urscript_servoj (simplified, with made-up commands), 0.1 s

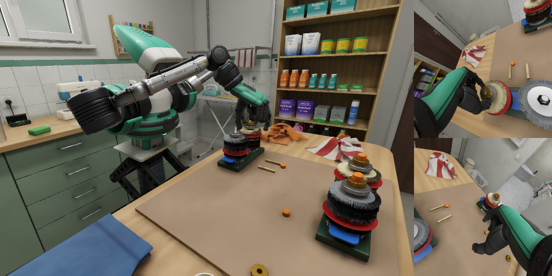R joints 114 48 -81 97 84 -76 38, 569 -133 229, -2 8 -100, 97 26 0, 41, tips 15 8 125, 15 85 126, 7 43 74, -10 41 66, -21 39 60. L joints 141 41 -114 119 83 -84 97, 484 121 170, 0 -1 -100, -92 -39 1, 20, tips 14 -22 124, 16 -71 125, 7 -43 67, -10 -41 60, -22 -40 54. Torso joints 216. Base. Camera 734 -709 413, -46 82 -35, 88 48 -3
right: servoj([1.9867, 0.8334, -1.4103, 1.6990, 1.4686, -1.3285, 0.6682])
right: rq_move(145)
right: set_thumb([0.015, 0.008, 0.125])
right: set_index([0.015, 0.085, 0.126])
right: set_middle([0.007, 0.043, 0.074])
right: set_ring([-0.010, 0.041, 0.066])
right: set_little([-0.021, 0.039, 0.060])
left: servoj([2.4580, 0.7132, -1.9832, 2.0728, 1.4473, -1.4583, 1.7009])
left: rq_move(202)
left: set_thumb([0.014, -0.022, 0.124])
left: set_index([0.016, -0.071, 0.125])
left: set_middle([0.007, -0.043, 0.067])
left: set_ring([-0.010, -0.041, 0.060])
left: set_little([-0.022, -0.040, 0.054])
set_torso([0.216])
set_base([0.000, 0.000, 0.0000])

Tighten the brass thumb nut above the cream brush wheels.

right: servoj([1.9890, 0.8307, -1.4097, 1.6991, 1.4684, -1.3307, 0.6708])
right: set_index([0.015, 0.084, 0.126])
left: servoj([2.4602, 0.6705, -1.9865, 2.0468, 1.4692, -1.5231, 1.7906])
left: rq_move(212)
left: set_thumb([0.015, -0.025, 0.124])
left: set_index([0.015, -0.072, 0.125])
left: set_middle([0.006, -0.043, 0.075])
left: set_ring([-0.010, -0.041, 0.066])
left: set_little([-0.021, -0.039, 0.059])
set_base([0.000, 0.000, 0.0003])
